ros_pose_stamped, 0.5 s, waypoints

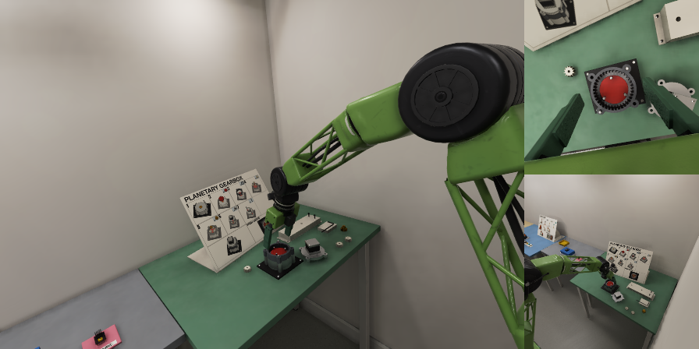R 817 -123 104, 34 -1 -94, -1 -100 0, 94. Camera 248 405 548, 73 -63 -26, -67 -73 -11
pose: {position: {x: 0.8172, y: -0.1228, z: 0.1039}, orientation: {x: 0.985, y: -0.006, z: 0.173, w: 0.003}}
gripper: {position: 0.0939}

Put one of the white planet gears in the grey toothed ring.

pose: {position: {x: 0.8404, y: -0.0890, z: 0.1014}, orientation: {x: 0.992, y: -0.052, z: 0.114, w: 0.002}}
gripper: {position: 0.0430}
